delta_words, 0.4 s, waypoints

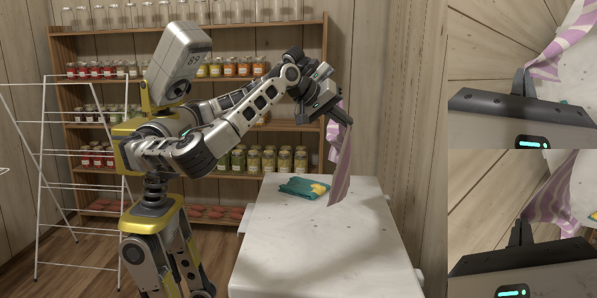R 305 240 964, 79 60 15, -58 65 49, 2. L 376 238 1282, 69 65 -33, -70 72 -4, 2. Base. Camera 1535, -1 30 95, 100 4 0

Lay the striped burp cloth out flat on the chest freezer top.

R right 93 down 125 near 6 tipnear 4 cw 4 tipright 7 close 2 L right 97 down 125 away 12 tipnear 2 ccw 2 tipright 8 close 2 B500500500
